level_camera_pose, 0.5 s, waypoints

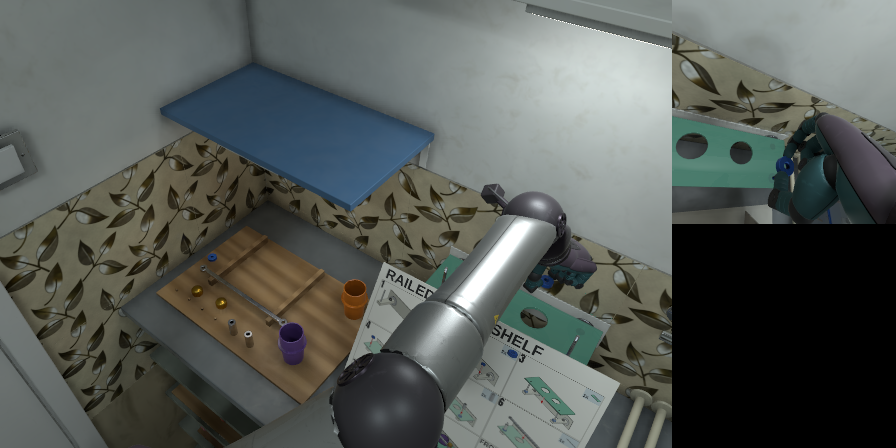R 353 668 576, 0 100 0, 88 0 47, 9, tips 17 30 106, 18 63 108, 6 45 63, -10 43 55, -22 42 51. Base. Camera 1834, 0 68 74, 100 0 0
R588667394500600500588500547009t500500500i500500500m500500500r500500500l500500500 B500500500

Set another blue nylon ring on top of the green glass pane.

R600671387500600500600500497000t500503498i500495498
